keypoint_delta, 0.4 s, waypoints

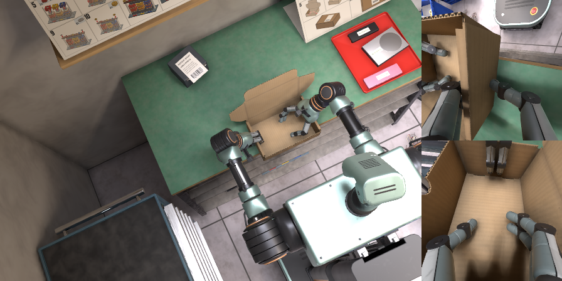R 76 1728 548, -63 73 -28, -50 -11 86, 51, tips 0 -34 145, 12 33 147, -12 34 147. L -56 1725 487, 41 89 21, -80 46 -39, 2, tips 0 4 139, 12 -15 146, -12 -16 146. Base. Camera 2571, -12 95 28, 99 13 0

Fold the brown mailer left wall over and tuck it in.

R503514501498494491494494499t500497500i500500500m500500501 L504510502501499499494503496t500487494i500519492m500519492 B500500500
